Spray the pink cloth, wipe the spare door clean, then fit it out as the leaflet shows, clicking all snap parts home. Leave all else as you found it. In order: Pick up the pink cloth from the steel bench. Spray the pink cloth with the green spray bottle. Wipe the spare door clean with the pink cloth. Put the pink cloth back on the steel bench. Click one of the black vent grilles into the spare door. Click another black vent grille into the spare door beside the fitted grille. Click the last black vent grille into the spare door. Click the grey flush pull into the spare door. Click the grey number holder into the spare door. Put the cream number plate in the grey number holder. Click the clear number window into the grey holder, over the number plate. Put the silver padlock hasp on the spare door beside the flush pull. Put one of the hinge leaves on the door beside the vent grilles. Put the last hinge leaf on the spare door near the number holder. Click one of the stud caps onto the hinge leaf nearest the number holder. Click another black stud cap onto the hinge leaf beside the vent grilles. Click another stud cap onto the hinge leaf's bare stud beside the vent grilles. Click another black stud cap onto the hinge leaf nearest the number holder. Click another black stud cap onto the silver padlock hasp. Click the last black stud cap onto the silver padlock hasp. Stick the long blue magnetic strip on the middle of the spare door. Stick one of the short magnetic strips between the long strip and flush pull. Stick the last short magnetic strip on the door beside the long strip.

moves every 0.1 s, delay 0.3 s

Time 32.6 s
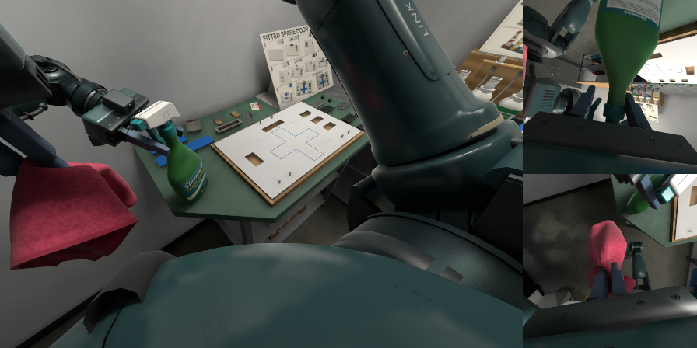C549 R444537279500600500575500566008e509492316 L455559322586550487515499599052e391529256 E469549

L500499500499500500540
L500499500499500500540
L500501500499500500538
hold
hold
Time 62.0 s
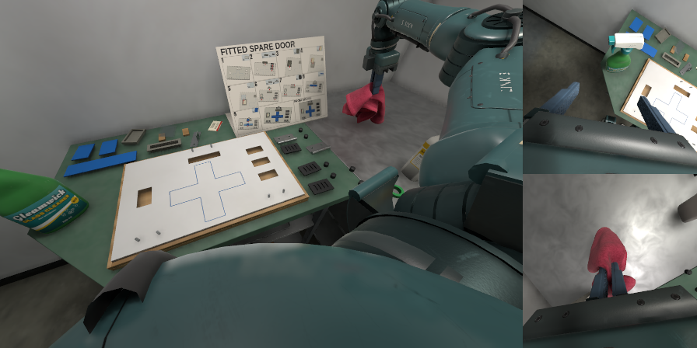C549 R598568405526596501502501400008e587520330 L387529271470588536577500564105e378511188 E469549

R501542500e505518501
R500540500500501501500
R499535500
R500531500
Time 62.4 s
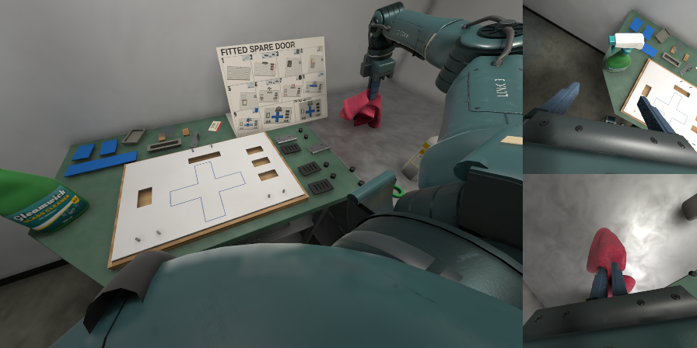C549 R598578405526596501502500400008e589526330 L387529271470588536577500564105e378511187 E469549

R500526500
R500521500
R499512500
R500504500500500500500
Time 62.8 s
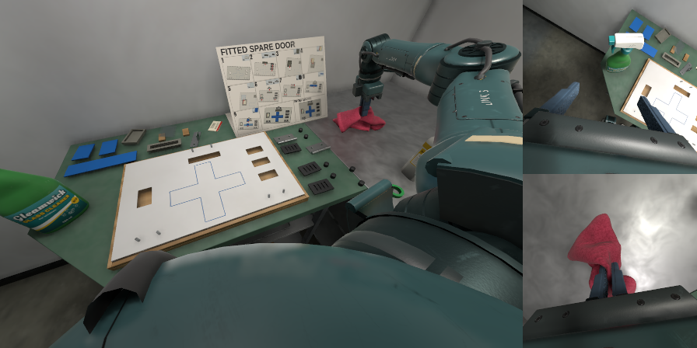C549 R598591405526597500501500400008e588530330 L387529271470588536577500564105e378511187 E469549

hold
hold
R500500500500500500540
R500500500500500500540
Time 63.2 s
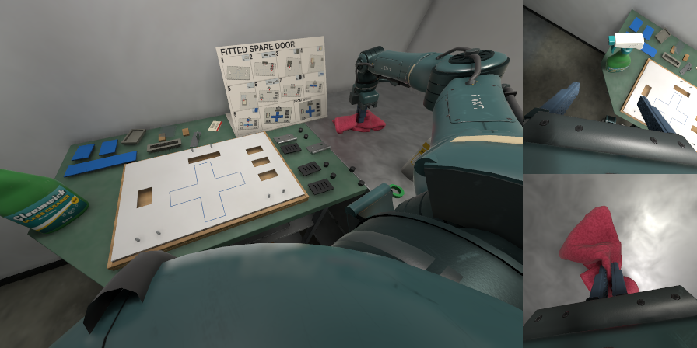C549 R598597405526597501501500400008e588532331 L387529271470588536577500564105e378511187 E469549

R500500500500501500540
R500500500500501500540
R500500500500500500539
hold
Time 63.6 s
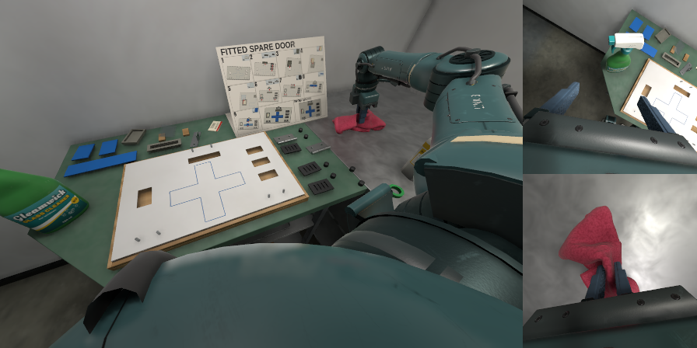C549 R598597405526597501502500400021e588532331 L387529271470588536577500564105e378511188 E469549

hold
hold
hold
hold
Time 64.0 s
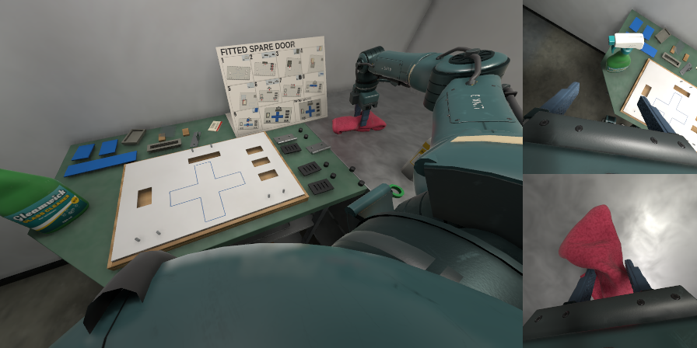C549 R598597405525597501501500400062e588532331 L387529271470588536577500564105e378511188 E469549

R500498500
R500486500
R500472500
R499465500
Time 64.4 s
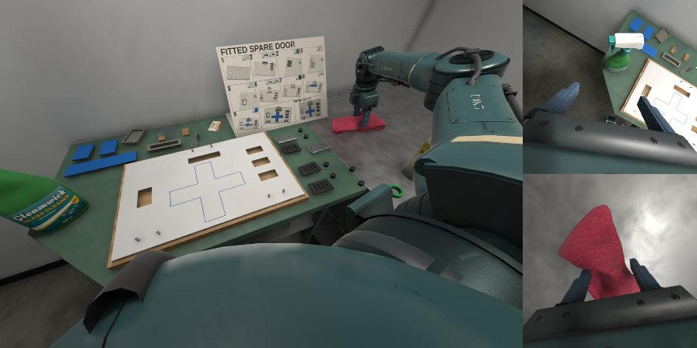C549 R598597405525597501501500400069e588532331 L387529271470588536577500564105e378511188 E469549

R499464500500499499500
R498463499500492499500
R497462498500485498500
R493463495500482498500
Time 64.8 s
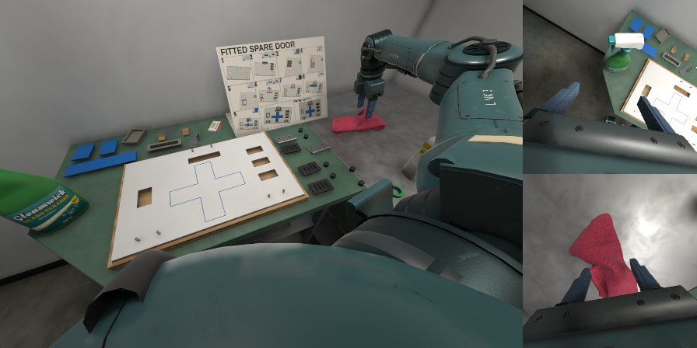C549 R598585405526597501501501400069e589529330 L387529271470588536577500564105e378511188 E469549

R488464493500481498500
R485467490500481498500e513491487
R481469488500481498500
R478472485500482498500
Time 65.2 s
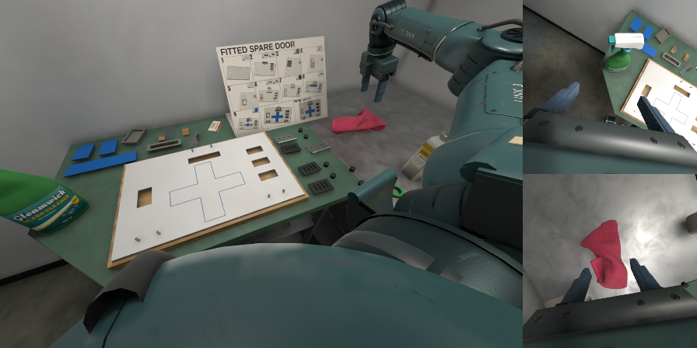C549 R595569404527596507523501403069e592524327 L387529271470588536577500564105e378511188 E469549

R475475484501482498500
R474478483501481498500
R472480482501481498500
R471482481500481498500
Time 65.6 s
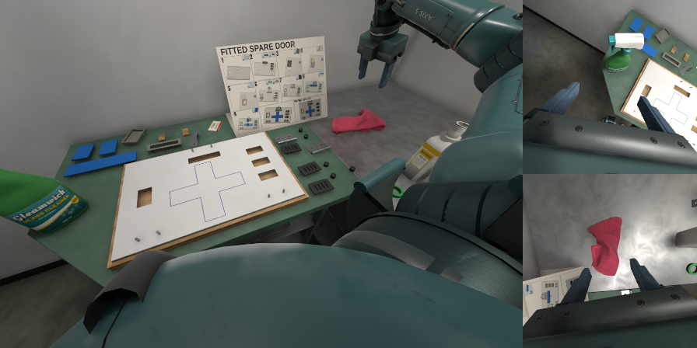C549 R587556398527595516549501413069e598521322 L387529271470588536577500564105e378511188 E469549

R470484480500482499500
R470486480501482499500
R469486480502481499500
R468488479501481499500
